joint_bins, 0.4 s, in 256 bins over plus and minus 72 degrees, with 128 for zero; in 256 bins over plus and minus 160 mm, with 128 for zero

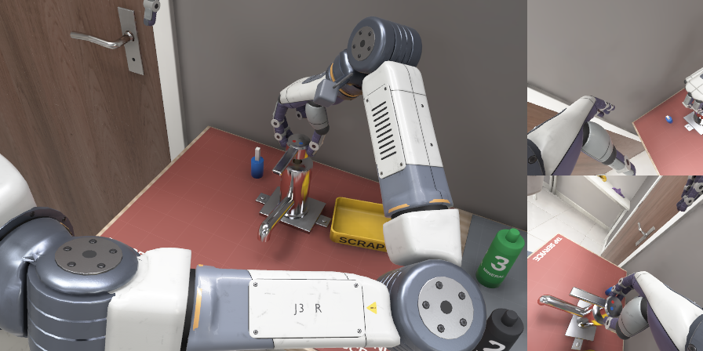R joints 70 60 -43 101 109 -91 -36, 492 -262 1012, 0 0 -100, 20 98 0, 32, tips 15 22 124, 24 69 126, 6 69 125, -10 43 56, -22 42 51. L joints 128 12 -82 89 91 -98 77, 483 -46 1201, 0 0 -100, -100 0 0, 96, tips 15 12 123, 21 -106 124, 4 -106 125, -13 -107 122, -28 -104 102. Torso joints 598. Camera -84 -478 1487, 67 32 -67, 45 -89 3

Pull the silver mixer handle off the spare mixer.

136 120 127 136 125 128 148 45 127 118 134 128 133 130 128 133 130 128 128 128 128 128 128 128 128 128 128 128 128 128 255 128 128 128 128 128 128 128 128 128 128 128 128 128 128 128 128
